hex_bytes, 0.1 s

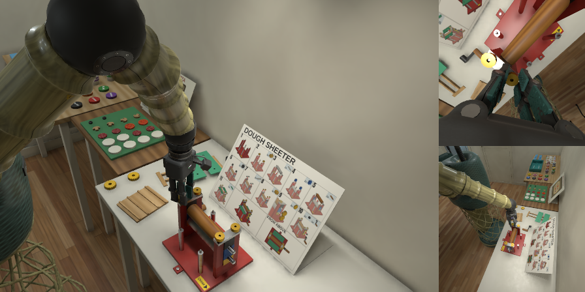R -85 719 763, 0 100 0, -45 0 -89, 21. Base. Camera 913, 2 58 82, 100 -3 0

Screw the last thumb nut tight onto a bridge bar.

8078008007F87F8568ADC800800800
